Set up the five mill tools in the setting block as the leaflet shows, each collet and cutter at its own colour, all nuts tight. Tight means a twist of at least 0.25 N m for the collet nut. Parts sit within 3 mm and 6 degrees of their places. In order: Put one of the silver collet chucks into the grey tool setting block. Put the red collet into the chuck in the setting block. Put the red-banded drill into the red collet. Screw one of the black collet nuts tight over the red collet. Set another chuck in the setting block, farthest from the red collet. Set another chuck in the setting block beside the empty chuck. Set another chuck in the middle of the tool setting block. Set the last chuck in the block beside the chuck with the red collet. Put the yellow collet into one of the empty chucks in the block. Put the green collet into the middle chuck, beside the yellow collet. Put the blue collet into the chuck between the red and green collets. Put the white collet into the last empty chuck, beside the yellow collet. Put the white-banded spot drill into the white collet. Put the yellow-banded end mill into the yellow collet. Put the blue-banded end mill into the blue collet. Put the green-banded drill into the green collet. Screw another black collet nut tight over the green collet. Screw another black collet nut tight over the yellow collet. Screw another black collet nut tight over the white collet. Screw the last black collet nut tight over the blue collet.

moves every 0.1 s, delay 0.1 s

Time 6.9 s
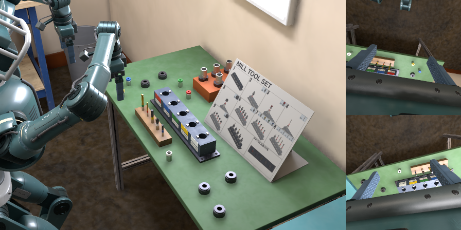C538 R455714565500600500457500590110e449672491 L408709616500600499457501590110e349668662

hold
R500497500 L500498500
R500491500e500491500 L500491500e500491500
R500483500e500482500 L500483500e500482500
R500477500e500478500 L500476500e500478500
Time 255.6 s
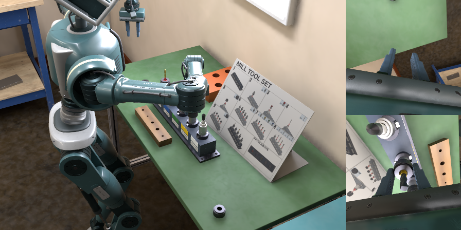C538 R524764600500600500404500471040e518693527 L459747726500600500400500509034e386709731

R499500500500459500500e500499501
R499500500500451501500
R499500500500447501500
R500500500500446500500
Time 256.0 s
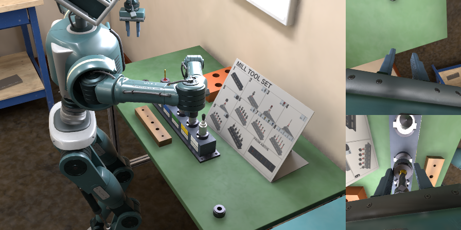C538 R523764600500600500434500425049e518693527 L459747726500600500400500509034e386709731

R501500500500447500500e500500501
R500500500500447500500
R500500500501448500500
R500500500501447500500e500500500
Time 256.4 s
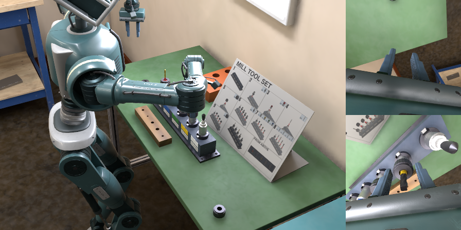C538 R523764600500600500509500400051e518693527 L459747726500600500400500509034e386709731

R500500500500447500500
R500500500500448500500
R500501500500447500500
R501500500500447500500
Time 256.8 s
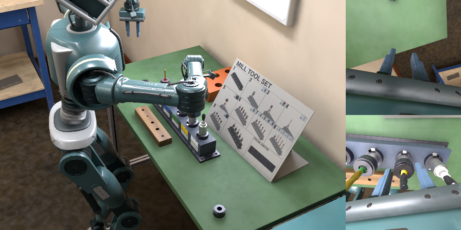C538 R523764600500600500577500437051e518694527 L459747726500600500400500509034e386708731

R500500500500447500500e500499501
R500500500500448500500
R500500500500448500500
R500500500501448500500
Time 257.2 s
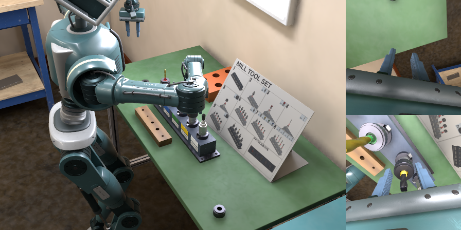C538 R523764600500600500599500511051e518694527 L459747726500600500400500509034e386709731

R500500500501447500500e499499498
R500500500500447500500
R500499500500447500500
R500499500500448500500
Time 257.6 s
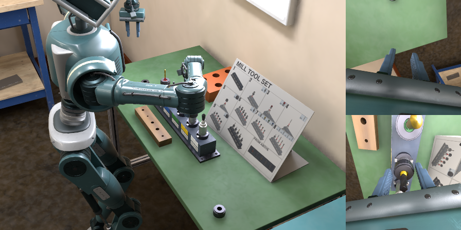C538 R523764600500600501562500579051e518694527 L459747726500600499400500509034e386710731

R500500500500448500500e500497500
R500500500500448500500
R500500500500448500500
R500501500500447500500
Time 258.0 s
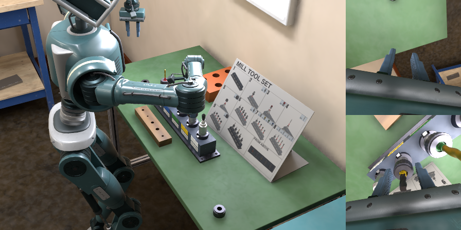C538 R523764600500600501487499599051e518694527 L459747726500600500400500509034e386710731

R500500500500447499500
R500500500500449499500e500497500
R500500500500456500500
R500500500500468500480
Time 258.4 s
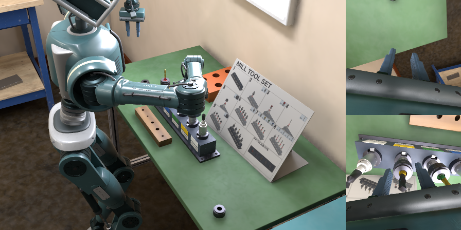C538 R523764600500600501421500561051e518694527 L459747726500600500400500509034e386710731

R500500500500494500500
R500500500500520500500
R499500500500539500500
R499500501500549500500
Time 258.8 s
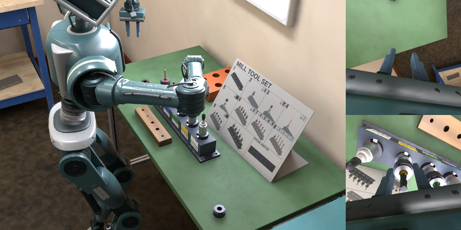C538 R523764600500600501414500551041e518695527 L459747726500600500400500509034e386710731

R500500500500552501500
R500500500500552501500e500497500
R499500500500553500500
R499500500500553500500
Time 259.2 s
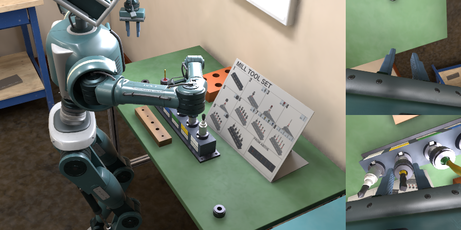C538 R523764600500600501472499596041e518695526 L459747726500600500400500509034e386709731

R499500500500553500500
R499500500500552501500
R499500500500553501500e500497501
R499500500500553501500
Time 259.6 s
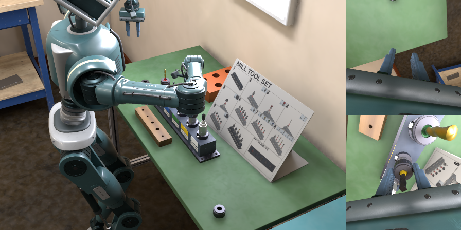C538 R524764600501600501549499587041e518695526 L459747726500600500400500509034e386709731

R499500500499553501500
R499500500500553501500
R499500500500552500500
R499500500500552500500
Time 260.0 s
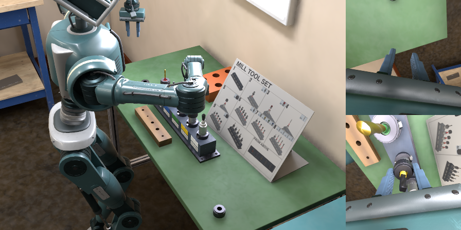C538 R524764600500600501597499525041e518694527 L459747726500600500400500509034e386709731

R499500500500552501500e500497501
R499500500500553501500
R499500500500553501500
R499500500500553500500
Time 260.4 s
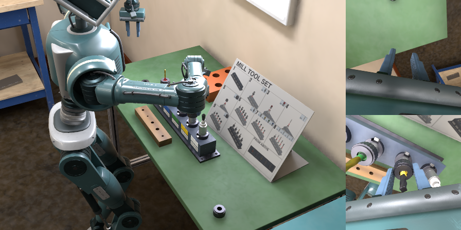C538 R524764600500600500586500449041e518694527 L459747726500600500400500509034e386709731

R499500500500552500500
R499500500500553500500e500498500
R499500500500553501500
R499500501500552501500
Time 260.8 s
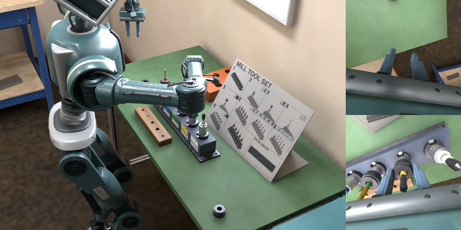C538 R524764600501600500523500403041e518694527 L459747726500600500400500509034e386709731

R499500501500553500500
R499500501500553500500e500497501
R499500501500553500500
R499500501500551500500
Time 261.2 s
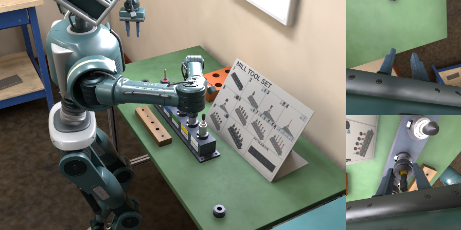C538 R524764600500600500447500415041e518693527 L459747726500600500400500509034e386709731

R499500500500544500500
R499500500501534500500
R499500501500519500500
R499500501500506501500
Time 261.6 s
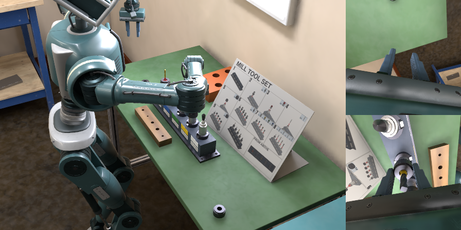C538 R524764600501600500406501465041e518693527 L459747726500600500400500509034e386710731

hold
hold
R499500501500486500510
R499500501500472500500e500498499
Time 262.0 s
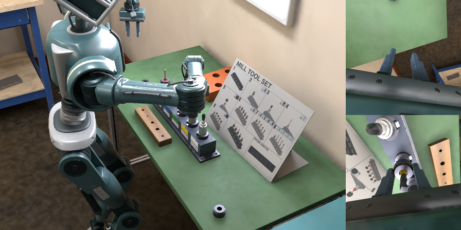C538 R524764600500600500404500471041e518693527 L459747726500600500400500509034e386710731

R499500500500459500500
R500500500500451500500
R501500500500448500500
R501500500500447500500e500499501
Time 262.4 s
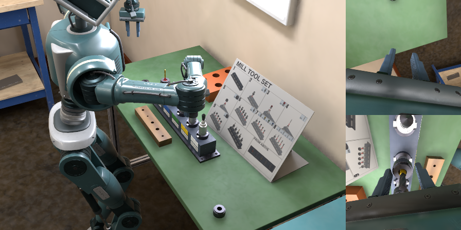C538 R523764600500600500435500424051e518693527 L459747726500600500400500509034e386709731

R500500499500447500500
R500500500500448500500
R500500500500447500500
R500500500500447500500
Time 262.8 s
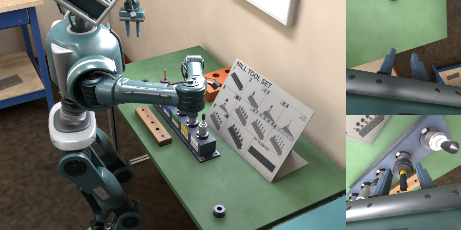C538 R523764600500600500509500400051e518694527 L459747726500600500400500509034e386709731

R500500500500447500500e500498500
R500500500500448500500
R500500500500447500500
R500500500500447500500
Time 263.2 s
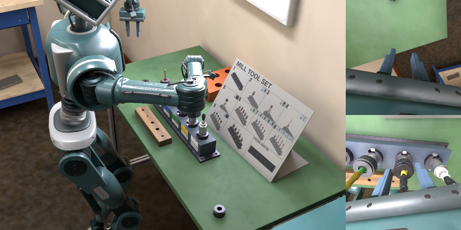C538 R523764600500600500577500437051e518694527 L459747726500600500400500509034e386709731

R500500500500448500500
R500500500500448500500e500499501
R500500500500447500500
R500500500500447500500
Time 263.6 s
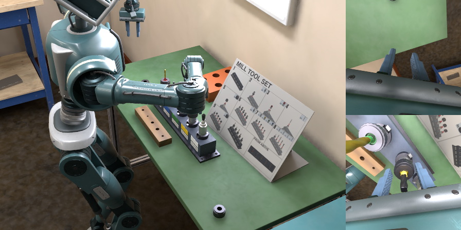C538 R523764600500600500599500511051e518694527 L459747726500600500400500509034e386709731

R500500500500448500500
R500500500500448500500e500500500
R500500500500447500500
R500500500500447500500
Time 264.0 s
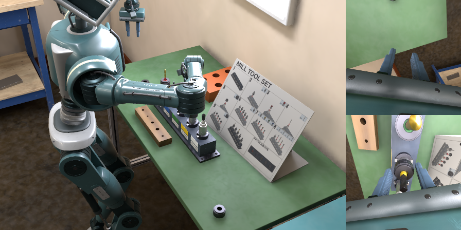C538 R523764600500600500562500578051e518695527 L459747726500600500400500509034e386709731

R500500500500448500500e500499501
R500500500500447500500
R500500500500447500500
R500500500500447500500
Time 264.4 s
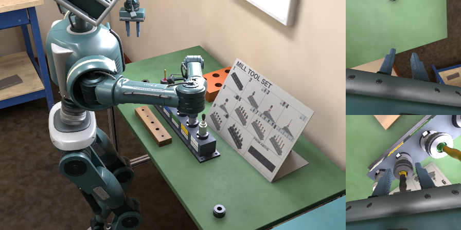C538 R523764600501600500487500599051e518694527 L459747726500600500400500509034e386709731

R500500500500448500500
R500500500500449500500e500498501
R500500500499456500500
R500500500500468500480
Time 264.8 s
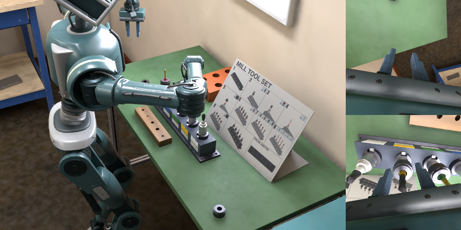C538 R523764600500600501421500561051e518695527 L459747726500600500400500509034e386709731

R500500500500495500500
R500500500500521500500
R499500500500540500500
R499500500500550500500
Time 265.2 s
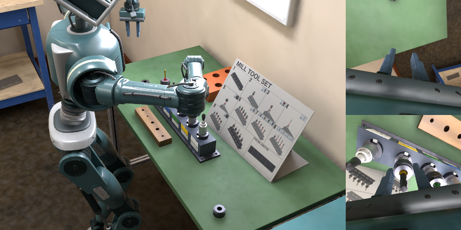C538 R523764600500600500414500551042e518695527 L459747726500600500400500509034e386709731

R499500500500554500500e500497501
R499500500500554501500
R499500500500554501500
R499500500500555500500
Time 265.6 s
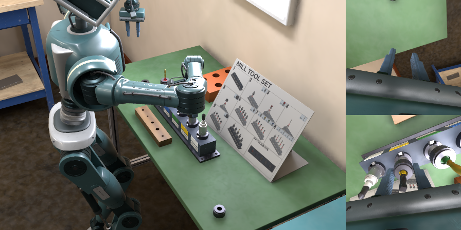C538 R523764600500600500475500597042e518694527 L459747726500600500400500509034e386710731

R499500500500555500500
R499500500500554501500e500498500
R499500500500554501500
R499500500500555501500
